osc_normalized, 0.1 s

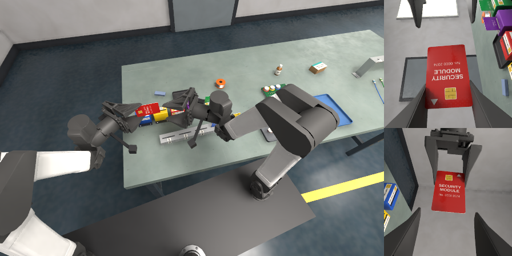R 396 -70 1014, 65 76 -4, 6 0 100, 70. L 439 16 1013, 57 -82 -2, -6 -2 -100, 53. Camera 19 -24 1493, 50 -19 -84, -35 -94 0

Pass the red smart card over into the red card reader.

[0.030, 0.023, -0.011, 0.004, 0.009, -0.001, -0.87, 0.000, 0.000, 0.000, 0.000, 0.000, 0.000, -0.34]
